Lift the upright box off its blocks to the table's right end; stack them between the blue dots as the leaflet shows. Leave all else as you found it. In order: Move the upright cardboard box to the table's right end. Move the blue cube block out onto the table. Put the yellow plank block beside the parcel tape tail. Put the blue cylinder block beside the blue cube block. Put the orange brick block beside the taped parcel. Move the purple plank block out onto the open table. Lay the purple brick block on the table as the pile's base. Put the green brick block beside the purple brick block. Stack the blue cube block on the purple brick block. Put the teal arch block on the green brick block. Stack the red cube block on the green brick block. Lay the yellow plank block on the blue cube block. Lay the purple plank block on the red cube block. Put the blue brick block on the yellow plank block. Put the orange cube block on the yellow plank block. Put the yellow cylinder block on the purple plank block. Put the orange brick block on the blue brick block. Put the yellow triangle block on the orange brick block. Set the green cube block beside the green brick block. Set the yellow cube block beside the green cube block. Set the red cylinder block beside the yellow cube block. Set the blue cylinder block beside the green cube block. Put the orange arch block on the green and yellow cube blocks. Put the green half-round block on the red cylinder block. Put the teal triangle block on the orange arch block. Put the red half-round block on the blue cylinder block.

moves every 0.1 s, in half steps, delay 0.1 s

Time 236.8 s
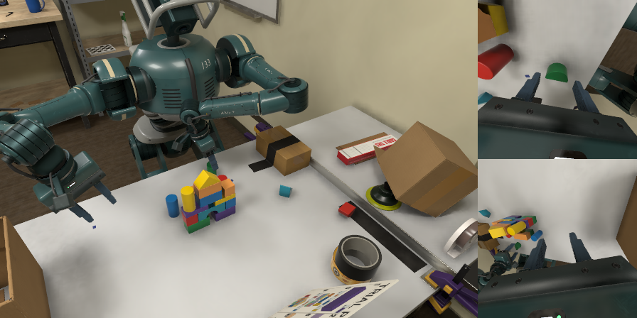C539 R426629366523595520428531437047e360603402 L474678462520597511453500588064e537611460

Re500498500 L508534503
L503518502
hold
L500502500
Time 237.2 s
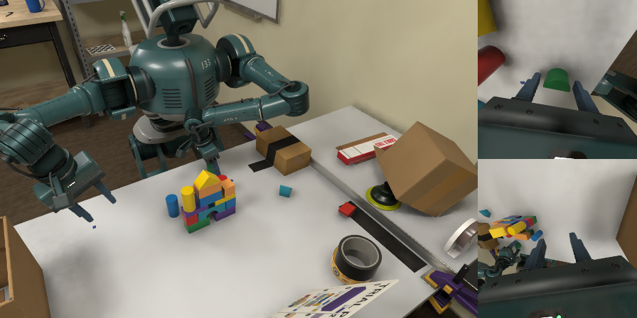C539 R426628366523595520428531437047e360603402 L475683462520597511453500588064e538612460

hold
R500500500500500500503 L500500500500500500460
L500500500500500500460
L500500500500500500460
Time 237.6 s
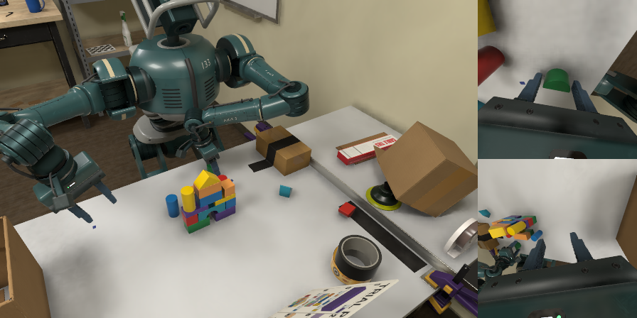C539 R426629366523595520428531437050e360603402 L475683462520597511453500588055e538613460

L500500500500500500460
L500500500500500500490
L500500500500500500490
R502498504501500498500 L500496500500500500490
R518490520505496493500 L500482500
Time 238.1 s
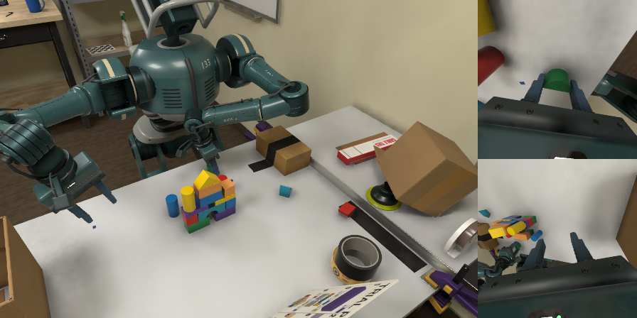C539 R426629366523595521428531437050e360603402 L475683462520597511453500588047e538613460

R538480541511492488500 L501462498498500499500
R562466565515488481500 L506436492494496501500
R577458585519486476500 L507414483491492506500
R585452595523484474500e518492491 L513400467484484513500
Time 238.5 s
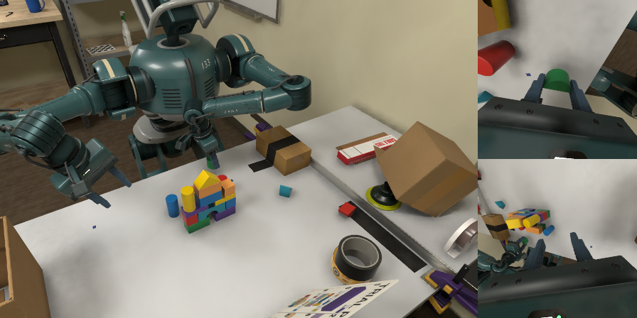C539 R437622379533589532438545436050e362603400 L476671460518598508450502587047e541606462

R588450598524482473500 L517392454477476516500
R587450596524484473500 L520390446473472518500
R587452596525484471500 L520388443472472519500
R585450595525484471500 L520388443472472519500
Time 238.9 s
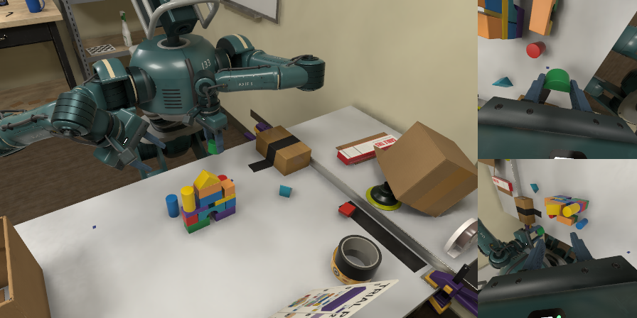C539 R455612399544575550456566439050e368602398 L480647450505600492435509575047e550595472

R585450595522484472500e541500482 L521390444472472519500
R583462594521484473500e543498484 L520392446472472519500
R575478588518488478500e542504485 L518398449475474519500
R557498569512492486500 L514418459480480515500
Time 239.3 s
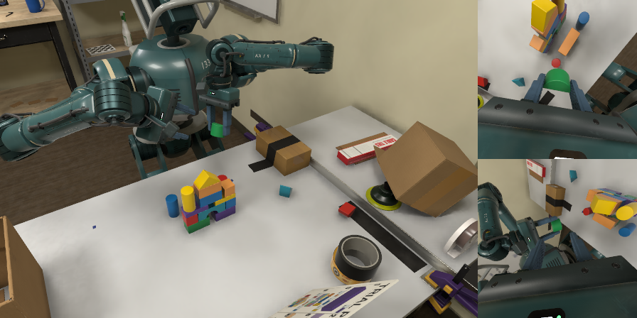C539 R472604418549558565475581446050e377603394 L484625439495596473420512559047e556587480

R539512546 L510444471486486510500
R518512523 L506472485
R507506507501500498500 L502490494497498501500
L500500500
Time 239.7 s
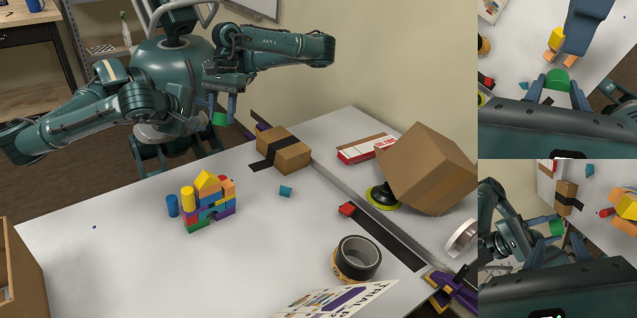C539 R477606425550555567479583448050e380604393 L485617435492594467416511553047e556585482

hold
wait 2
L500502500
hold
hold
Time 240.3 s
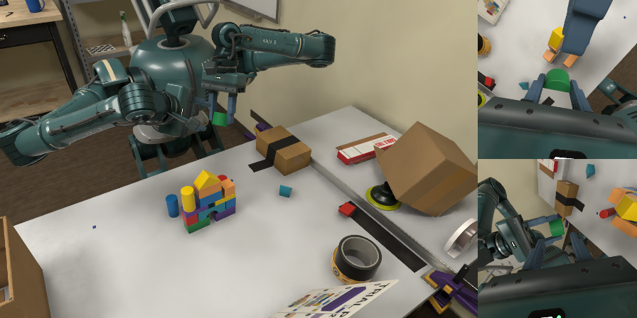C539 R477606424550555567479583448050e380604393 L485617435492594467416512553047e556586482

hold
R508512513
R519522525501500498500
R525528534
R525526534
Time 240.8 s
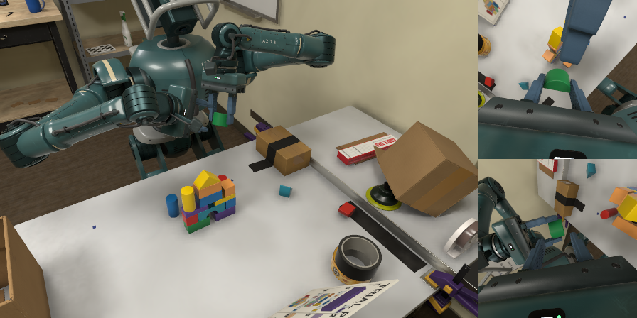C539 R480609428550554568479583449050e382606392 L485617435492594467416512553047e556586482

R523524530
R521522526
R517518521
R513514516
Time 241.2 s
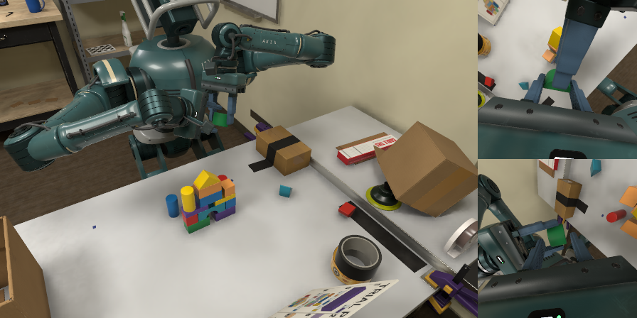C539 R484613433550554568480583449050e385607392 L485617435492594467416512553047e556586482

R506508509
R502502504
hold
hold
